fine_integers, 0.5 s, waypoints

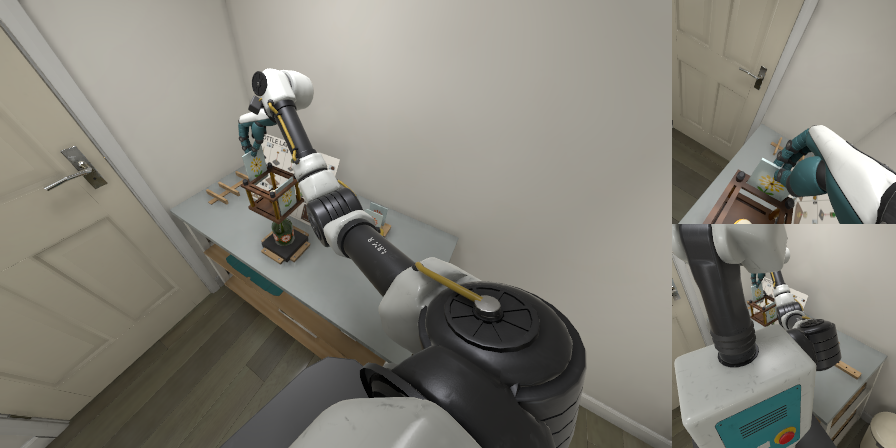R 684 -285 1115, 9 24 -97, 94 30 16, 0, tips 15 42 124, 24 54 125, 6 53 126, -11 43 56, -22 42 51. Base. Head -41 46. Camera 64 -57 1476, 51 -46 -73, -66 -75 1
68391,-28538,111539,-17779,-24822,-3836,0,1503,4177,12412,2378,5391,12520,628,5345,12580,-1054,4288,5562,-2198,4167,5098,0,0,0,-7180,8016

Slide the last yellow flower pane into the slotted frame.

68343,-28528,106823,-17913,-24756,-3732,0,2216,8881,9112,1811,2890,11103,357,2550,10582,-1077,4317,5516,-2119,4076,5171,4,-2,0,-7183,8016
